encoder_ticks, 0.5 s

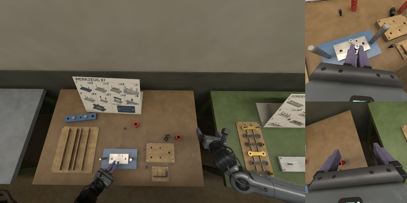R joints 9 73 -82 135 46 -58 -125, 311 -302 235, 62 -10 -78, -15 -99 0, 94. L joints 5 58 -113 104 61 -10 -143, 139 225 94, 65 -39 -66, -51 -86 0, 12. Torso joints 723. Base. Head 0 69. Camera 216 0 950, 36 0 -93, 0 -100 0
2146,2876,1116,3581,2576,1386,621,94,2105,2704,759,3232,2741,1933,417,12,723,0,0,2048,2047,2831

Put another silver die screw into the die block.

2146,2876,1116,3581,2577,1386,620,94,2100,2693,761,3212,2740,1937,426,0,723,0,0,2048,2047,2831
